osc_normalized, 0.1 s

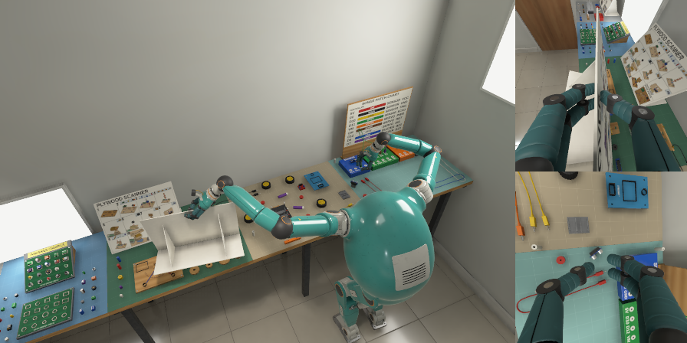R 456 -164 996, 25 29 -92, 97 -3 25, 18, tips 0 -18 145, 12 17 147, -12 17 147. L 287 851 1216, 15 77 -62, 98 -18 2, 0, tips 0 5 145, 12 -11 145, -12 -6 145. Base. Camera -779 802 2305, 73 -20 -66, -33 -94 -8

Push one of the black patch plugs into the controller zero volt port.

[0.000, 0.000, 0.000, 0.000, 0.000, 0.000, 0.72, 0.000, 0.000, 0.000, 0.000, 0.000, 0.000, 0.000, 0.000, 0.000, 0.000, 0.000, 0.000, 0.000, 0.000, 0.000, 1.00, 0.000, 0.000, 0.000, 0.000, 0.000, 0.000, 0.000, 0.000, 0.000, 0.016, 0.085, 0.000]
